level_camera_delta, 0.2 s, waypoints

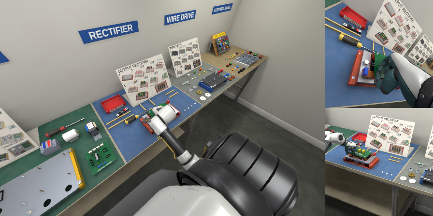R -35 616 454, -2 100 9, -35 -9 93, 1, tips 18 34 107, 19 56 109, 6 43 67, -10 41 60, -21 40 54. Base. Head -39 48. Camera 698, 0 74 67, 100 0 0

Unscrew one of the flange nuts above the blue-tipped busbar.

R499500500499454500499t501508496i502490494m500501498r500501498l500500500 B500500500 E502500
